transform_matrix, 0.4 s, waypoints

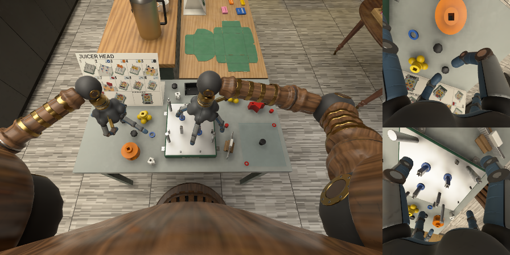R 475 -39 165, 2 6 -100, -94 33 0, 195, tips 0 -109 180, 111 0 178, 0 107 180, -111 0 178. L 481 357 128, 0 0 -100, -95 32 0, 41, tips 0 30 163, 146 0 158, 0 -30 163, -144 0 160. Base. Head 0 64. Camera 98 2 886, 44 0 -90, 0 -100 0
right matrix: -0.329 -0.944 0.020 0.475 -0.942 0.330 0.061 -0.039 -0.064 0.001 -0.998 0.165; gripper: 0.195; thumb: 0.000 -0.109 0.180; index: 0.111 0.000 0.178; middle: 0.000 0.107 0.180; ring: -0.111 0.000 0.178
left matrix: -0.320 -0.947 0.001 0.481 -0.947 0.320 -0.004 0.357 0.003 -0.003 -1.000 0.128; gripper: 0.041; thumb: 0.000 0.030 0.163; index: 0.146 0.000 0.158; middle: 0.000 -0.030 0.163; ring: -0.144 0.000 0.160
base: 0.000 0.000 0.000
head: 0.001 1.116

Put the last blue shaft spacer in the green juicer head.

right matrix: -0.338 -0.941 0.020 0.481 -0.939 0.338 0.060 -0.046 -0.063 0.002 -0.998 0.181; gripper: 0.183; thumb: 0.000 -0.097 0.179; index: 0.100 0.000 0.179; middle: 0.000 0.101 0.179; ring: -0.100 0.000 0.179
left matrix: -0.409 -0.912 0.000 0.480 -0.912 0.409 -0.005 0.348 0.005 -0.002 -1.000 0.126; gripper: 0.035; thumb: 0.000 0.028 0.162; index: 0.145 0.000 0.158; middle: 0.000 -0.027 0.161; ring: -0.146 0.000 0.157
